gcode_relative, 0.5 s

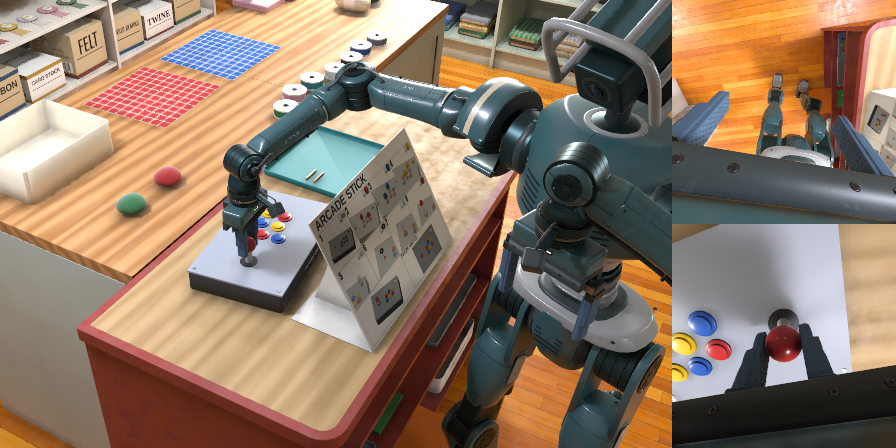R 402 -541 100, 0 0 -100, 90 44 0, 32. L 389 149 426, 0 0 -100, 0 -100 0, 110. Base. Camera 1089 527 1114, -53 -60 -60, -76 64 2

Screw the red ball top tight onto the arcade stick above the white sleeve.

T1 G91 G1 X0.0 Y0.0 Z0.0 A0.0 B0.0 C-55.5 S21.5
